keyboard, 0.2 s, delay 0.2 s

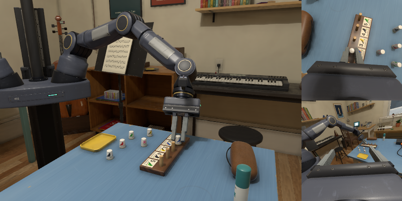R -476 53 659, 98 7 21, 20 13 -97, 110. L 78 291 617, -17 81 -56, -96 0 29, 18. Camera 329, 0 27 96, 100 2 0

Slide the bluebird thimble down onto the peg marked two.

L> z19
